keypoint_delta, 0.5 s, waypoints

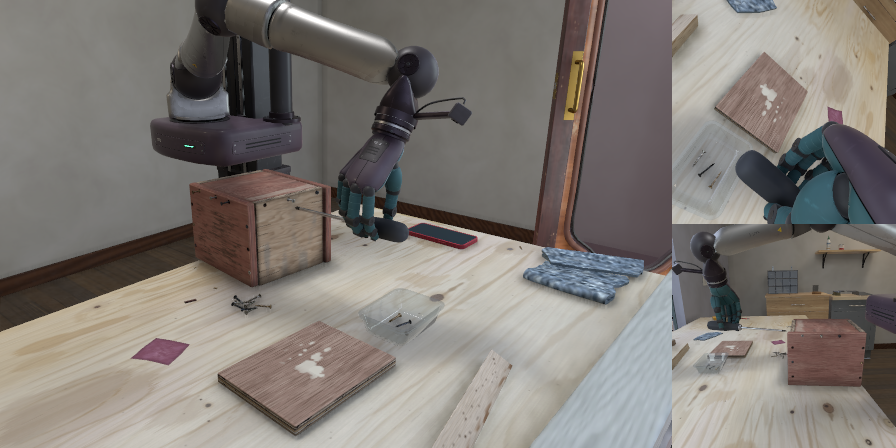R 67 266 765, 9 98 20, -68 21 -70, 23, tips 15 27 124, 21 64 125, 4 65 125, -13 62 121, -28 61 109. Camera 422, 0 32 95, 100 0 0

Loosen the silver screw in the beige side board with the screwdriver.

R538501537417513419437483440t502536485i499479491m500491497r501495499l500501500
